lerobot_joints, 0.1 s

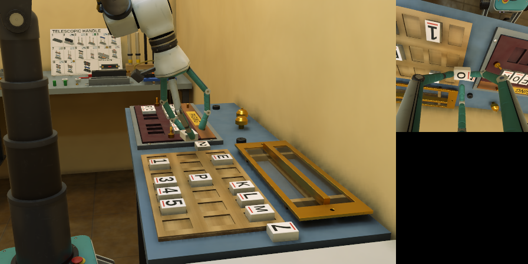R joints 35 78 -92 131 18 -54 18, 366 -326 64, 31 0 -95, 46 88 15, 39, tips 0 -29 199, 24 16 200, -17 10 198. Torso joints 525. Base. Camera 25 -1263 360, 34 90 -29, 94 -35 0
{"j1.pos": 35.1, "j2.pos": 78.4, "j3.pos": -91.9, "j4.pos": 131.1, "j5.pos": 18.5, "j6.pos": -54.3, "j7.pos": 17.9, "grip.pos": 22, "thumb_x.pos": 0.0, "thumb_y.pos": -28.9, "thumb_z.pos": 199.3, "index_x.pos": 24.1, "index_y.pos": 15.5, "index_z.pos": 199.6, "middle_x.pos": -17.4, "middle_y.pos": 9.9, "middle_z.pos": 198.1, "t1.pos": 524.7, "forward.pos": 0.0, "left.pos": 0.0, "turn_left.pos": 0.0}

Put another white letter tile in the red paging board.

{"j1.pos": 36.5, "j2.pos": 75.4, "j3.pos": -92.4, "j4.pos": 134.8, "j5.pos": 19.0, "j6.pos": -56.2, "j7.pos": 7.3, "grip.pos": 14, "thumb_x.pos": 0.0, "thumb_y.pos": -23.5, "thumb_z.pos": 198.3, "index_x.pos": 18.8, "index_y.pos": 8.8, "index_z.pos": 198.3, "middle_x.pos": -17.3, "middle_y.pos": 9.8, "middle_z.pos": 198.2, "t1.pos": 524.7, "forward.pos": 0.0, "left.pos": 0.0, "turn_left.pos": 0.0}
